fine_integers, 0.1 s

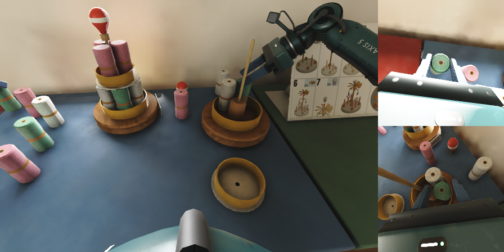R 593 -157 152, 13 69 -71, 98 -18 0, 54. L 594 649 116, 71 0 -71, 0 -100 0, 45. Base. Head 1 43. Camera 112 2 394, 73 2 -68, 2 -100 0
59263,-15699,15248,-19398,-16192,-8010,5442,59352,64905,11556,29030,-44,11987,4467,0,0,0,224,7519

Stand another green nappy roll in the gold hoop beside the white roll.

60956,-15484,17594,-20382,-15289,-8413,5442,57217,64737,15670,29014,-33,12019,4141,-11,13,0,218,7517
